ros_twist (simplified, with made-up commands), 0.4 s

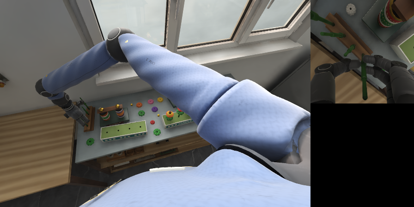R 655 362 841, 0 0 -100, -77 -64 0, 4, tips 0 -15 158, 15 10 160, -15 12 160. Base. Head -15 55. Camera 128 -18 1652, 55 -15 -82, -26 -97 0

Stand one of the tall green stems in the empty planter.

twist: {linear: {x: 0.000, y: -0.003, z: 0.072}, angular: {x: 0.00, y: 0.00, z: 0.00}}
gripper: {position: 0.000}
thumb: {thumb_x: 0.000, thumb_y: 0.000, thumb_z: 0.000}
index: {index_x: 0.000, index_y: 0.000, index_z: 0.000}
middle: {middle_x: 0.000, middle_y: 0.000, middle_z: 0.000}
cmd_vel: {linear: {x: 0.000, y: 0.000}, angular: {z: 0.000}}
head: {pan: 0.00, tilt: 0.00}
